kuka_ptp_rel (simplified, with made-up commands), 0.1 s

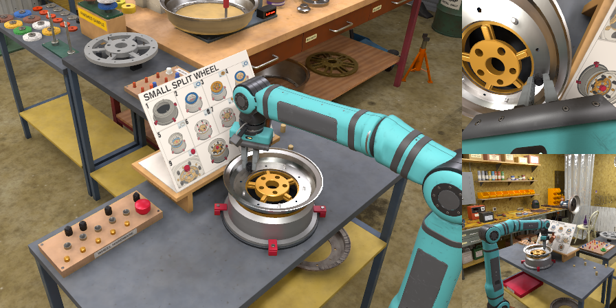R joints -17 -5 104 0 81 62, 579 157 108, 0 0 -100, 71 70 0, 18. Base. Camera -378 736 986, 70 -38 -60, -46 -89 2

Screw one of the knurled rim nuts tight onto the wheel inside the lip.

PTP_REL {A1 -0.02, A2 0.00, A3 0.00, A4 -0.04, A5 -0.05, A6 12.00}
GRIP(10.6)
